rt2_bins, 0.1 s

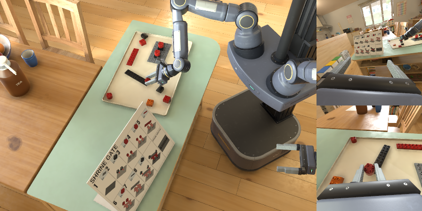R 602 -262 778, 68 -44 -59, -54 -84 0, 31. L 385 480 985, 78 -61 -16, -62 -71 -33, 110. Base. Camera 979 804 2220, -20 -52 -83, -89 46 -7

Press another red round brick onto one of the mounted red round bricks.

0 117 115 131 128 128 134 254 128 128 128 128 128 128 0 128 128 128
